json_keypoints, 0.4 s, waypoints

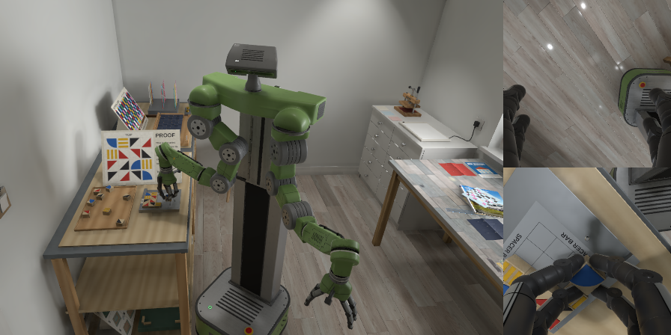R 122 -402 71, 0 0 -100, 10 99 0, 4, tips 19 -10 146, 18 10 146, -18 11 146, -18 -11 146. L 346 533 140, 0 0 -100, 0 -100 0, 126, tips 18 74 147, 18 -74 147, -18 -74 147, -18 74 147. Base. Camera 1140 673 1094, -74 -44 -50, -53 84 5
{"right": {"points": [122.3, -401.7, 190.5, 120.7, -413.7, 70.5, 123.1, -389.7, 70.5], "thumb": [18.7, -9.9, 146.0], "index": [18.4, 10.2, 145.8], "middle": [-18.4, 10.8, 146.1], "ring": [-18.4, -11.3, 145.8]}, "left": {"points": [346.4, 532.9, 260.3, 346.2, 459.7, 140.4, 346.1, 605.8, 140.1], "thumb": [18.4, 74.0, 146.6], "index": [18.4, -74.1, 146.5], "middle": [-18.4, -74.1, 146.5], "ring": [-18.4, 74.1, 146.5]}, "base": [0.0, 0.0, 0.000]}

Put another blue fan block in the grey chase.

{"right": {"points": [123.0, -401.8, 160.9, 121.7, -411.9, 40.9, 123.7, -392.0, 40.8], "thumb": [18.7, -8.9, 145.0], "index": [18.4, 8.2, 144.8], "middle": [-18.4, 7.8, 145.1], "ring": [-18.4, -9.3, 144.8]}, "left": {"points": [346.4, 532.5, 260.4, 346.3, 459.4, 140.5, 346.2, 605.5, 140.4]}, "base": [-0.1, 0.0, 0.000]}
